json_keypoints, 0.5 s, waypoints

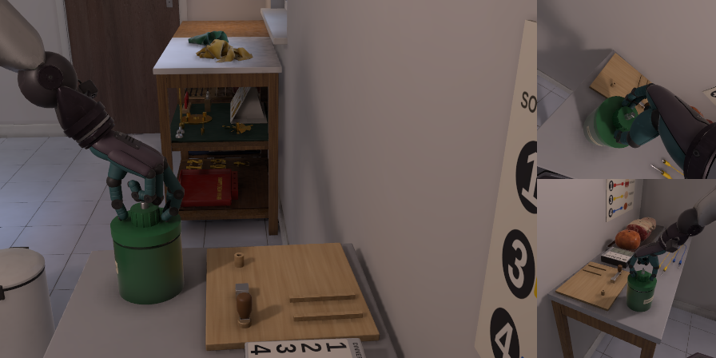R 496 70 134, 0 0 -100, 100 -7 0, 50, tips 15 14 124, 24 79 125, 6 79 125, -10 40 66, -22 39 60. Camera 573 -767 515, 12 92 -37, 99 -13 0
{"arm": {"points": [496.0, 70.6, 253.6, 460.6, 72.4, 133.7, 530.8, 67.6, 133.5], "thumb": [14.6, 13.8, 124.3], "index": [24.2, 79.1, 125.5], "middle": [6.0, 79.3, 125.2], "ring": [-10.2, 40.1, 66.0], "little": [-21.6, 38.8, 59.5]}}

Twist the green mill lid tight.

{"arm": {"points": [496.9, 70.3, 254.2, 465.4, 52.9, 134.5, 526.7, 87.1, 133.9], "thumb": [14.6, 14.0, 124.3], "index": [24.2, 79.0, 125.5], "ring": [-10.2, 40.1, 65.7], "little": [-21.2, 39.3, 59.2]}}
